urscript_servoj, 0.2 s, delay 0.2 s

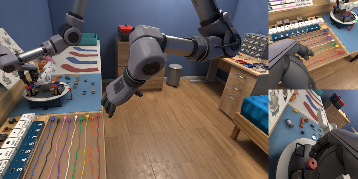R joints 15 8 60 -17 -109 134, 352 -423 140, -13 2 -99, -77 -63 9, 31, tips 14 23 124, 22 69 125, 5 70 125, -12 41 59, -27 39 54. L joints -35 26 138 51 -86 0, 180 211 269, -53 -26 -81, -77 55 32, 96, tips 15 12 123, 26 -105 124, 5 -106 125, -16 -106 122, -40 -102 103. Torso joints 772. Base. Camera 493 598 568, -60 -65 -46, -75 66 5
servoj([0.2563, 0.1337, 1.0474, -0.3052, -1.9064, 2.3400]) # right
rq_move(171) # right
set_thumb([0.014, 0.023, 0.124]) # right
set_index([0.022, 0.069, 0.125]) # right
set_middle([0.005, 0.070, 0.125]) # right
set_ring([-0.012, 0.041, 0.059]) # right
set_little([-0.027, 0.039, 0.054]) # right
servoj([-0.6026, 0.4481, 2.4037, 0.8948, -1.4997, 0.0006]) # left
rq_move(0) # left
set_thumb([0.015, 0.012, 0.123]) # left
set_index([0.026, -0.105, 0.124]) # left
set_middle([0.005, -0.106, 0.125]) # left
set_ring([-0.016, -0.106, 0.122]) # left
set_little([-0.040, -0.102, 0.103]) # left
set_torso([0.772])
set_base([0.000, 0.000, 0.0000])

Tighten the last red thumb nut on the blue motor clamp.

servoj([0.1304, 0.1068, 1.2260, -0.4550, -1.7829, 2.0431]) # right
rq_move(176) # right
set_thumb([0.014, 0.024, 0.124]) # right
set_index([0.023, 0.069, 0.125]) # right
set_middle([0.005, 0.069, 0.125]) # right
set_ring([-0.011, 0.040, 0.066]) # right
set_little([-0.027, 0.038, 0.059]) # right
set_base([0.000, 0.000, -0.0001])
